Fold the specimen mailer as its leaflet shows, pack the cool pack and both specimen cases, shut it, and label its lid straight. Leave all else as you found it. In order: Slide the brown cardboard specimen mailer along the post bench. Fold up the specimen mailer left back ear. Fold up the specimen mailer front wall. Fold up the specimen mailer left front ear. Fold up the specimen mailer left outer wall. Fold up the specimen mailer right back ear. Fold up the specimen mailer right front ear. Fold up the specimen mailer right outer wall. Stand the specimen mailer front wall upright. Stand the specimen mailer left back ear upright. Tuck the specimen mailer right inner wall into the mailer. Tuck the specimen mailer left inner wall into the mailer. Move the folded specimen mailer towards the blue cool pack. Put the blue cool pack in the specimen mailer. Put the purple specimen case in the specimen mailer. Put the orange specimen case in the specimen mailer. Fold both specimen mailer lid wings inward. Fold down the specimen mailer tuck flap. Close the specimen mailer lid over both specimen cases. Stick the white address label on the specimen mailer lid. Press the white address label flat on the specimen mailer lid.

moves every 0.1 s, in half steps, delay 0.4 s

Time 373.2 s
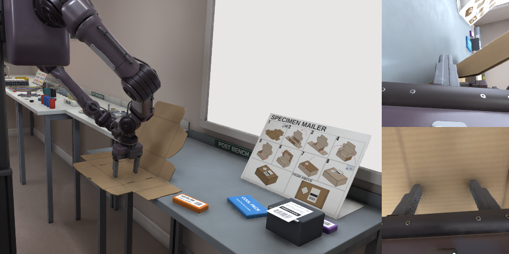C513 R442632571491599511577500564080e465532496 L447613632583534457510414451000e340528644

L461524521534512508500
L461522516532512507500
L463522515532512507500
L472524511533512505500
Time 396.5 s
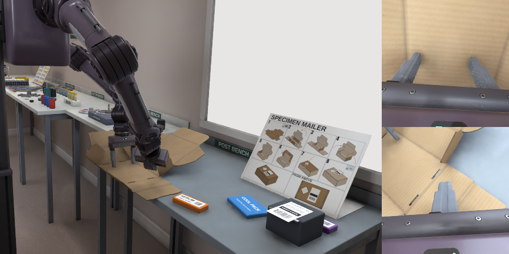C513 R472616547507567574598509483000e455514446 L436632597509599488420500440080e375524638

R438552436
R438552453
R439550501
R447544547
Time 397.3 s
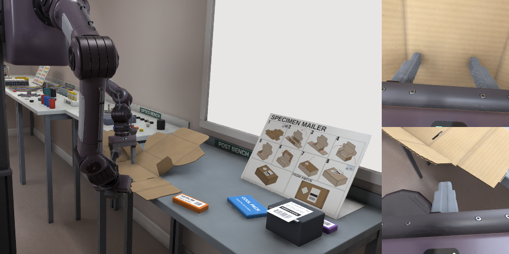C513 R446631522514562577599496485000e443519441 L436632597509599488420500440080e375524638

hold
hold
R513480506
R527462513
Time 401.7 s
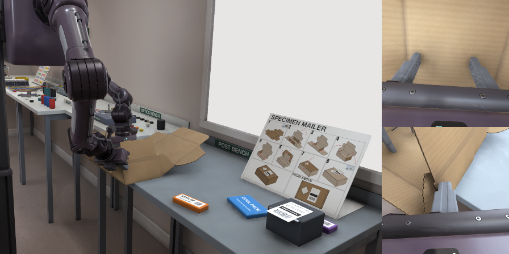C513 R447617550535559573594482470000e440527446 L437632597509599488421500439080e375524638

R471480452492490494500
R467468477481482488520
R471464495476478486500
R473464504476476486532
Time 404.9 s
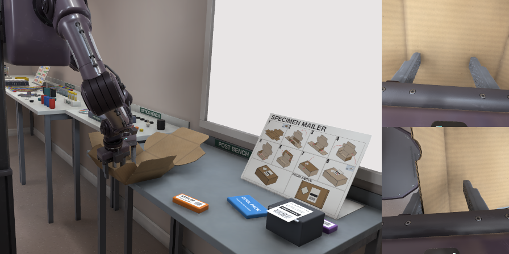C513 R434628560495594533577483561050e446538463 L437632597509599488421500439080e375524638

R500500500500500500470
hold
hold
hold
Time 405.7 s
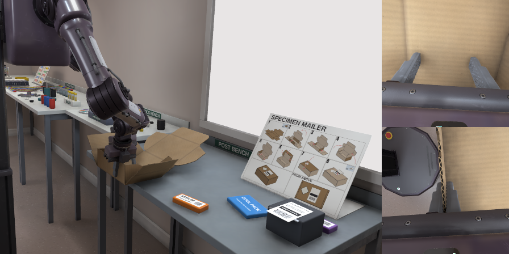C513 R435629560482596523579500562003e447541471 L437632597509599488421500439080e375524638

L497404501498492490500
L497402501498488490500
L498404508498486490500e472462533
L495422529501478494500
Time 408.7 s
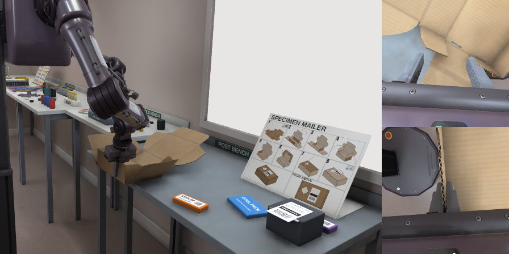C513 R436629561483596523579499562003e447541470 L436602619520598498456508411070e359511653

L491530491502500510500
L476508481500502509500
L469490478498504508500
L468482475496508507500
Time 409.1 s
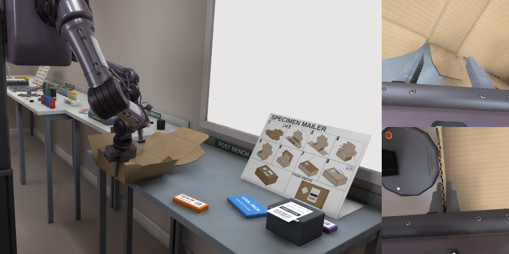C513 R436629561482596523579499562003e447541471 L446615623512599498455503411070e372515646

L464484473495512506500
L461486471495518506500
L459492470494524508500
L461496471492528507500
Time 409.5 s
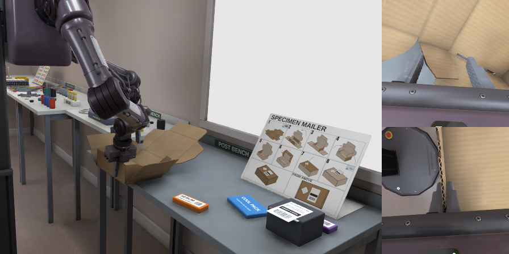C513 R436629560482596523578499562003e447541470 L441614619507600497453501412070e373516645

L461502471493530505500
L461508471496530504500
L462514474498528504500
L466518478503522504500e505500498
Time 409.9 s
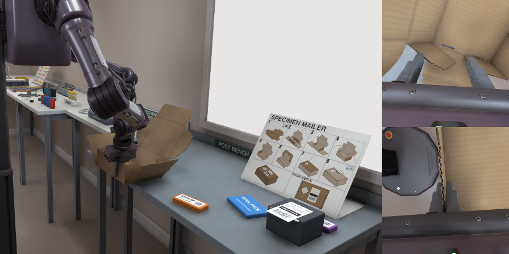C513 R436629560482596523578499562003e447541470 L434612613502600493441495420070e370515647

L476522486509514500500
L487526494515508496500
L493522496511504496500
L495520497
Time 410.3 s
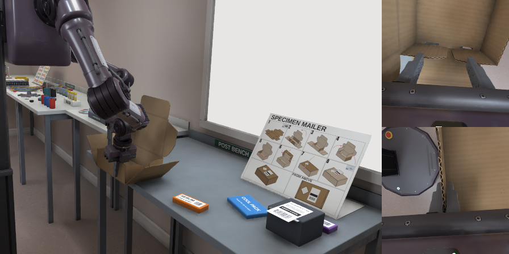C513 R436629560482596523579499562003e447541471 L426613608498600492424493435070e369515648

hold
hold
R500502500501500498519
hold
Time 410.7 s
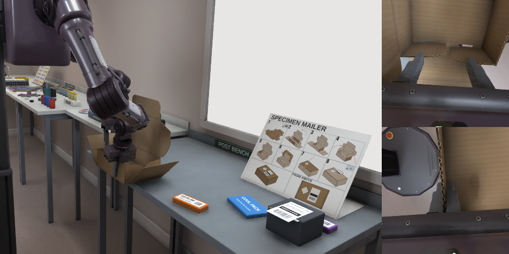C513 R435629560482596523579500562003e447541471 L425614607501600500422501437070e370515647

hold
hold
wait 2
R498482499
R498456499
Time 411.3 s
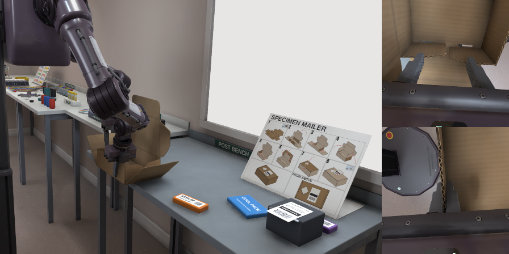C513 R435629560482596523579500562010e447541471 L425614607500600500422500437069e370515647

R500430500500498500500
R500412500
R504420484503506499500
R510444458509518500500
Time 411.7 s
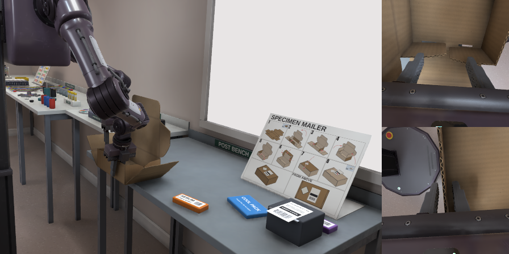C513 R435627560482596523579500562022e447541471 L425614607500600500422500437069e370515647

R513466437513526500495
R516480428518530500500
R520486429519530503500
R527488437517528506500
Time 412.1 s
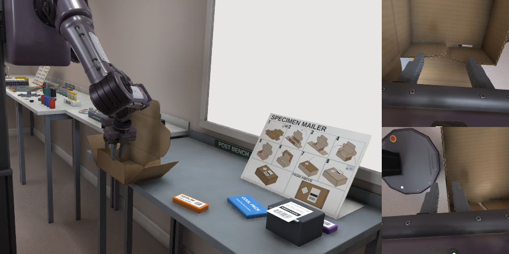C513 R436610558484595526581498559022e450537467 L425614607500600500422500438069e370515647

R532488449514528512493
R535490457513526518500
R535490462513524522500
R537490462512524524500
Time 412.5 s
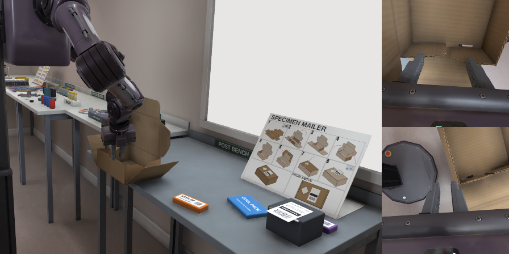C513 R441605541490590542593494537017e449514441 L425614607500600500422500438069e370515647

R537490462512524524497
R535490462512524521500
R537488462512524521495
R537490462512524524500
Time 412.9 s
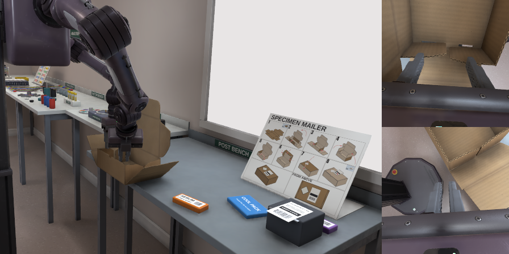C513 R448603533486585551598504520011e453500437 L425614607500600500422500438069e370515647

R540502460512522521500
R544522457509518518500
R541534462507514513500
R530540475
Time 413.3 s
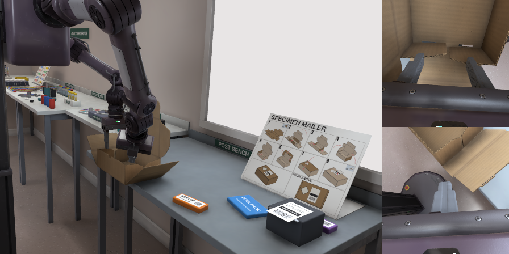C513 R457601524482577562598520503000e458487438 L425614607500600500422500438069e370515647

R518532487
hold
hold
hold
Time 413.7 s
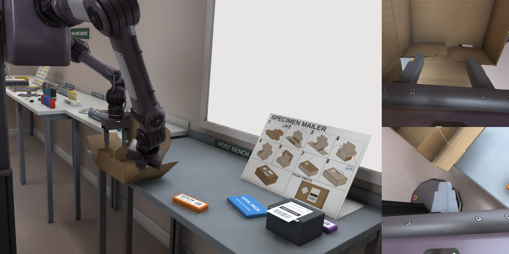C513 R467608515481570569594532493000e456491437 L425614607500600500422500438069e370515647

hold
hold
R500512522
R501522543
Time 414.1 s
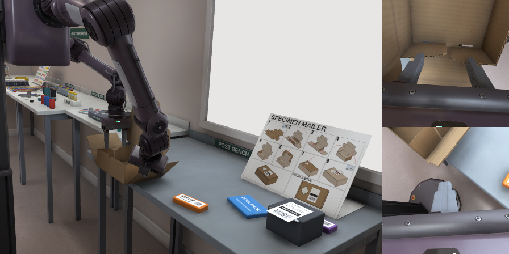C513 R468609514481570569595532493000e455493437 L425614607500600500422500438069e370515647

R497514555
R493502555
R487484554
R483470552
R483466552
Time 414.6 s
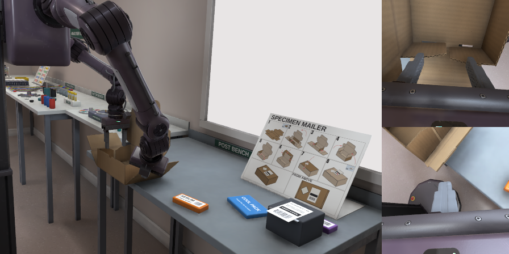C513 R468612519482570569595532493000e452500437 L425614607500600500422500438069e370515647

R487470552499504502510
R498480544494516504508
R509488531488528505513
R513492522488534505500
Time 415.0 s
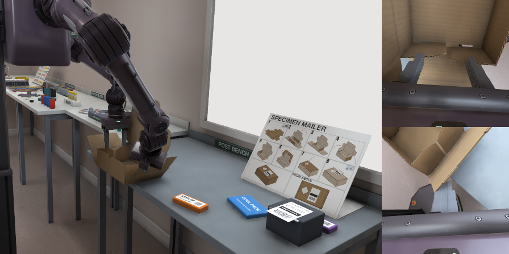C513 R465608532482570569595532493000e452504438 L425614607501600500422500438069e370515647

R516494517488534505519
R516494517487536507500
R516494517487536507509
R515496514486536506500
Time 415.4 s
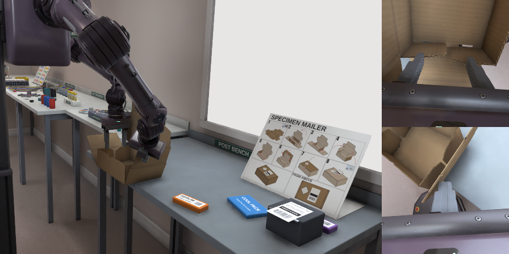C513 R465605540487573567592534481000e452506439 L425614607501600500422500438069e370515647

R514496516486534506510e499524511
R515494519485532504500e500532518
R514492525481530497519e496544525
R512488533477522488500
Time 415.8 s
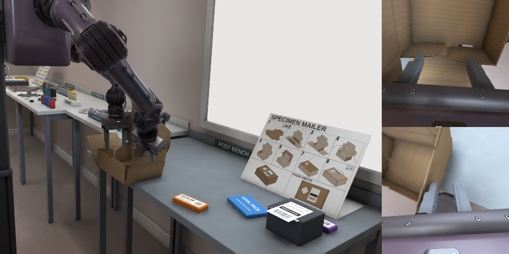C513 R469604543501579562581535454025e450509439 L425614607501600500422500438069e370515647

R509486540474512480516
R500486545471508477500
R490488546472508479500
R478502547482504487500
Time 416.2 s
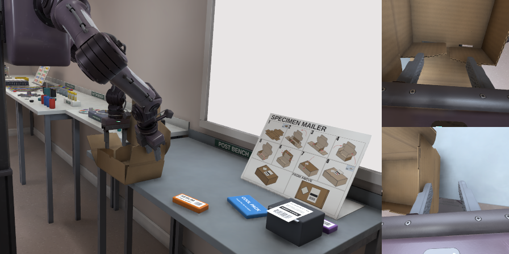C513 R473603547513586550566529431049e450516443 L425614607501600500422500438069e370515647

R469518545490502493500
R468536538
R472548533
R483554525
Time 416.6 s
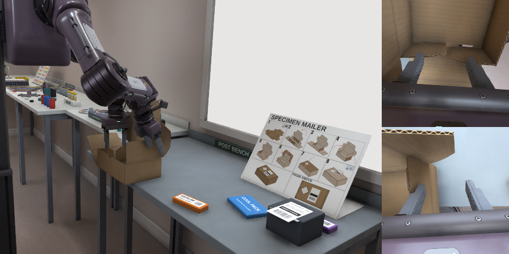C513 R472600558531591528563503422065e448534459 L425614607501600500422501438069e370515647

R489560521
R498562517
R504564513e512506529
R504564506
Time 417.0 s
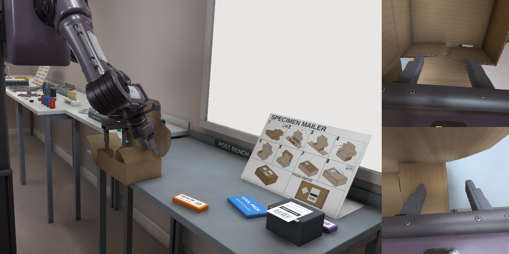C513 R467607565534591525562499421065e449537465 L425614607501600500422501438069e370515647

R502560501501500498480
R499538497
R499514493500500500461
R504502488
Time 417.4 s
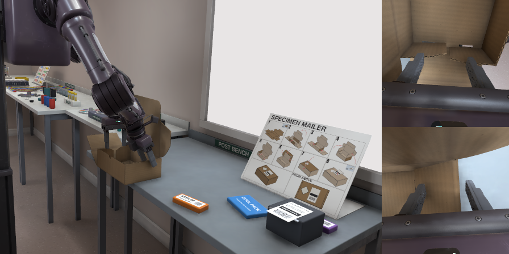C513 R466620569533591526562500422065e451538471 L425614607501600500422501437069e370515647

R507500486500500500460
R510500485500500500460
R511500487498500499473
R510502489
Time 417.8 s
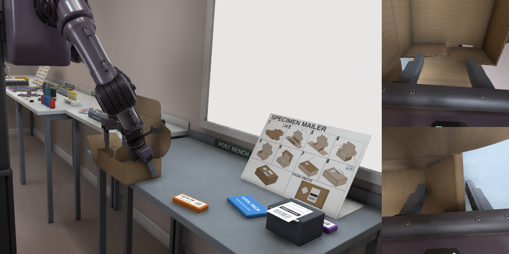C513 R467628569533590526562500422065e451539473 L425614607501600500422501437069e370515647

hold
hold
hold
R497508501
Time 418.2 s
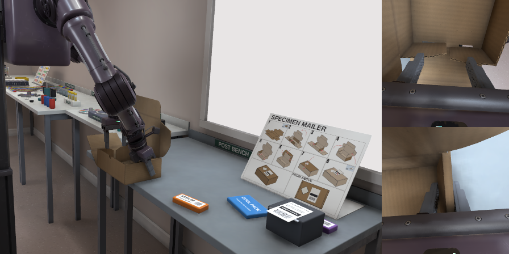C513 R469628566533591527562501421015e452538471 L425614607501600500422501438069e370515647

R497514501
R497520501
R498522499
R497524501
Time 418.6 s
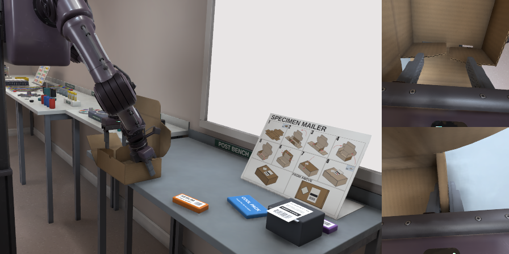C513 R469628565534591526562500422010e452538471 L425614607501600500422501438069e370515647

R498526499
hold
R500524500
hold
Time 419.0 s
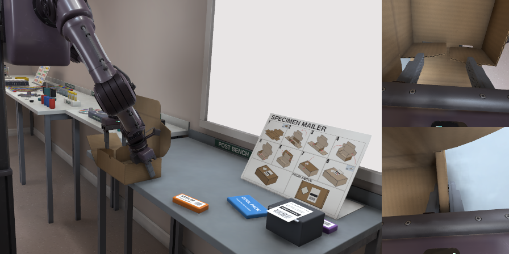C513 R469630566534590526562500422010e452538471 L425614607501600500422501438069e370515647

hold
L492514498
L492492498
L494466504498500499500
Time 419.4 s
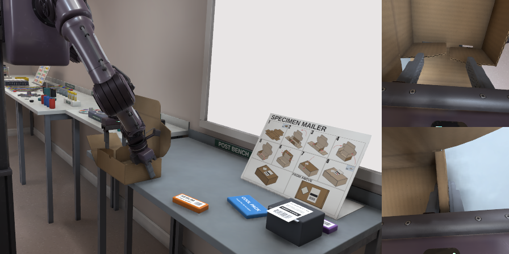C513 R469630565533591526562499421010e451539472 L425614607501600500422501438069e370515647

L513446520496494485500
L524442537495488475500
R499522502 L534456548496488471500
R499522502501500498497 L545472554501492471500
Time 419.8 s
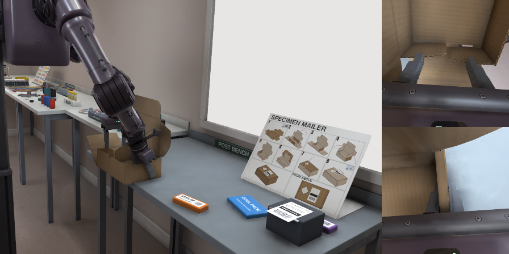C513 R469630565533591525562499422010e451539472 L424613607500600500422500438070e369514648

L551486555504494478500
R500520500 L545494549508496484493
R498514499504496497504 L507494526504492487500
R497506496 L462492499500486487481e443490512
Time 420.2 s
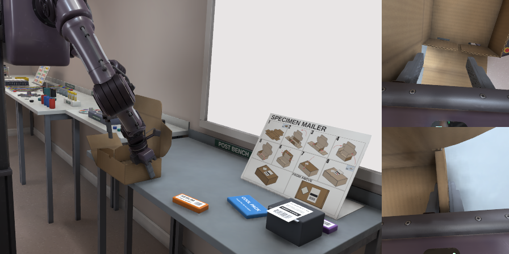C513 R469630565533591525562499422010e451539472 L429603614516599498427510432070e359510653

R497504496 L428492479496480485500e416488512
L410490470493478483469e396486506
L408490469488478483500e391480499
L416492476486478484485
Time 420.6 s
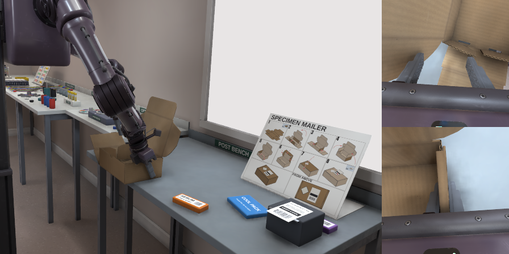C513 R469630566533591524560499420010e451539472 L436601623529596502432522430070e353508655

L429500485479478487500
L443504494473482491494
L453504499470484492500
L457504501469484491493
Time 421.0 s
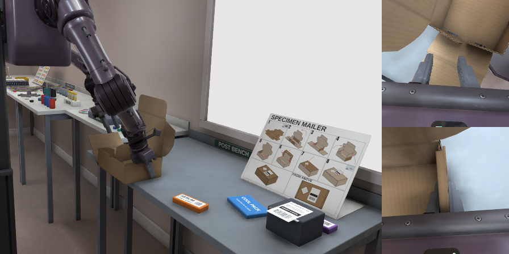C513 R469630566533591526562500421009e451539471 L418599618540592502447525419039e332504657

L455506500468484493500
L455504500470484494493
L455504500470484494500
L456504503470484492496
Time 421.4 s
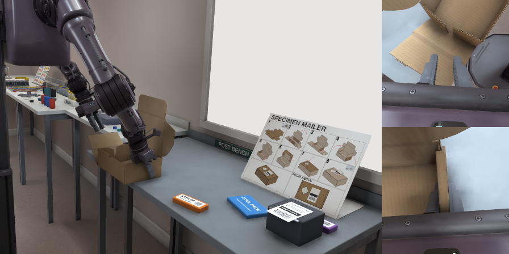C513 R469630566533591526562500421009e451539471 L405599616547588492461513409025e315498654

L456502503470484492500
L454506502471484495495
L456522512474486494500
L460540522479490494500
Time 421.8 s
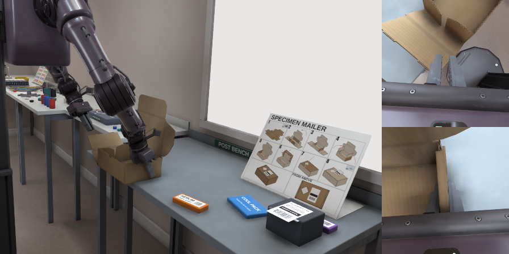C513 R469630566533591526562500421009e451539471 L395600617554581478473492404011e305492650

L472546524487496498500
L486540520
L496522509
hold
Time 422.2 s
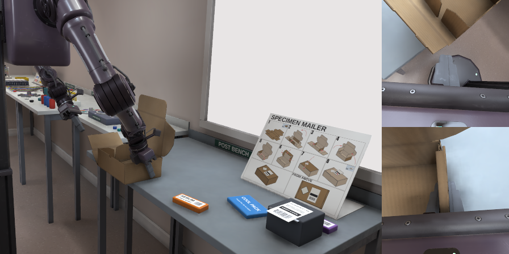C513 R469630566533591526562500421009e451539471 L385602619561572468484472405000e301488648

L499500497
L499500497
L504502497
L521510497
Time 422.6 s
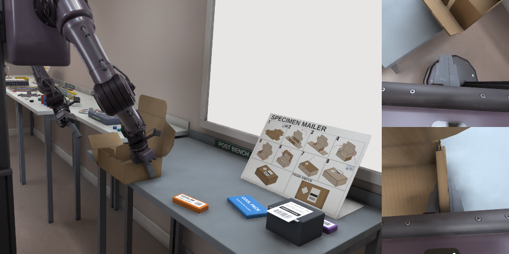C513 R469630566532591525562500421009e451539471 L381610624563570465485467407000e304493649

L540516496
L551514492
L553506488
L546488480
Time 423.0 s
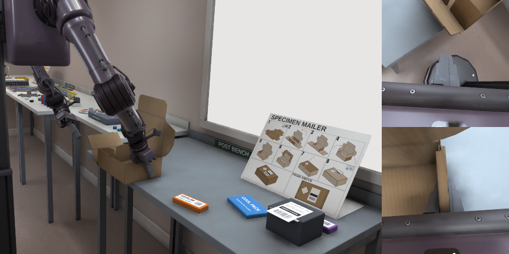C513 R469630566532591525562500421009e451539471 L381611624562570465485467407000e304493649

L540470473
L542464470
L545468473e516500508
L545474482499490502500
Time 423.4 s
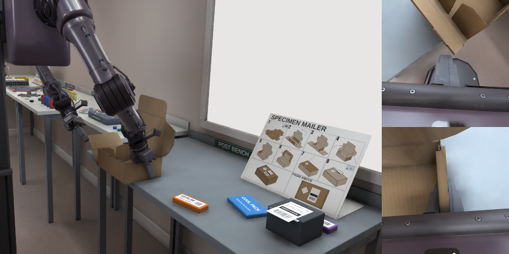C513 R469630566532591525562500421009e451539471 L393613622562570465485467407000e310499651

L538480492498480508510
L527488500496474512500
R499504497502498496500 L521492506498470513516
L518496509497466514500
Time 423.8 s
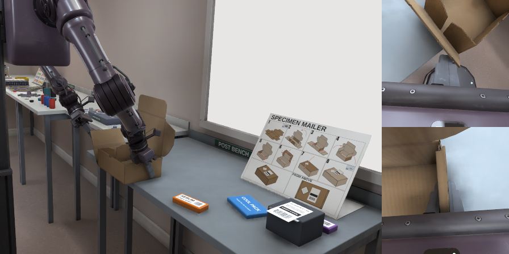C513 R469630566533591525562500421009e451539471 L401607617562570465485467407000e311499652

L520496510497466514522
L520496510498466513500
L517494511498466513506
L515494510496468513500
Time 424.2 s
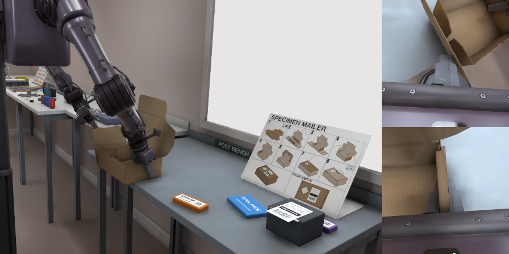C513 R469630566532591525562500421009e451539471 L407604617562574476505465406000e313500652

L519494507497468514514
L526494506507472517500
L532490503514480521518
L538486499521486521500e578528510
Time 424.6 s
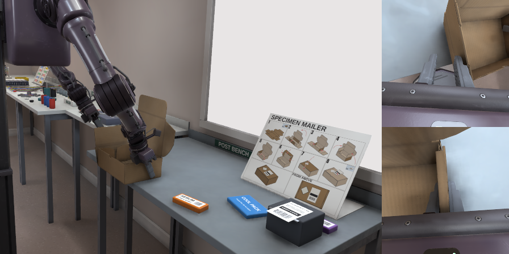C513 R469630566532591525562500421009e451539471 L411604620559580490533465412028e315502653

L540484496527490522509
L539488484526494520500
L538496470521496517500
L535510462514496512500
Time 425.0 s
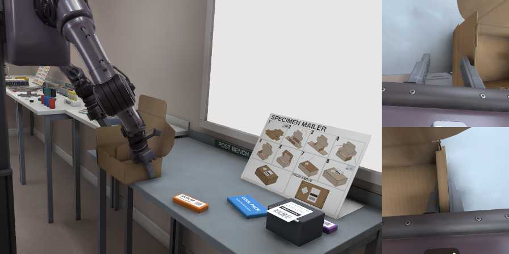C513 R469630566532591525562500421009e451539471 L417602622549587504554474420056e323506654

L532524458
L525540463e547526479
L520550470e536518482
L516554481e528514485
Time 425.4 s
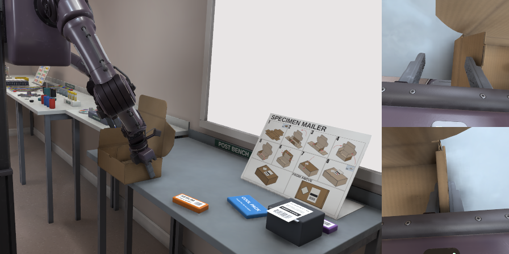C513 R469630566532591525561500421009e451539471 L426600619535591523561496421065e344515653

L514556489e525512486
L515558496e525510486
L511560501e523510485
L506560501
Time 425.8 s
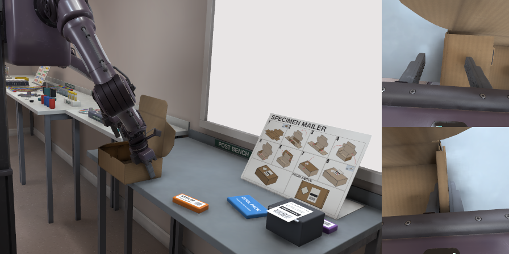C513 R469630566532591525561500421009e451539471 L432608612533591526562500421065e355522648

L500556500500500500480
L493536501
L490512502500500500461
L488502505
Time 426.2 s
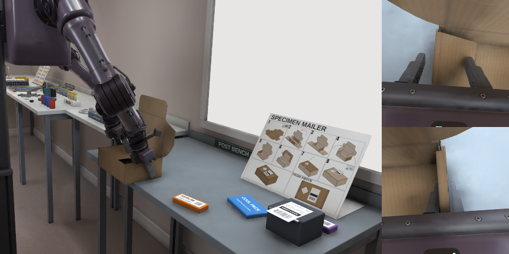C513 R469630566532591525561500421009e451539472 L435620611533591526562500421065e360524645

L488500510502500501460
L489498513502500501460
L489498513500500500469
L488502514
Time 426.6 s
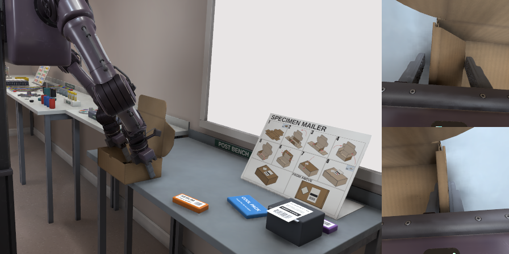C513 R469630566532591525562500421009e451539471 L435628611533591525562499422065e361526643

hold
L497502501502500501500
L497502501
L497508501
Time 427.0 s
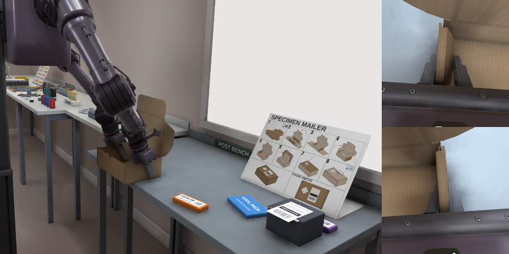C513 R469630566532591525562500421009e451539471 L433628613533591525562499421010e359525644

L497514501
L497518501500500500497
L497520501500500500507
L496522503e512504495
